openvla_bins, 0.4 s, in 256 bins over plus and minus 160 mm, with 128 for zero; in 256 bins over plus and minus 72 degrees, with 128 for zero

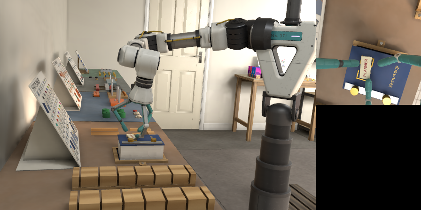R -91 122 1227, -21 93 31, 97 23 -3, 47, tips 0 -29 168, 26 15 167, -27 16 169. Base. Camera 1222, 6 -98 -19

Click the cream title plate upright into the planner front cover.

127 128 125 117 177 136 68 128 128 128 128 128 128 128 128 128 128 128 128
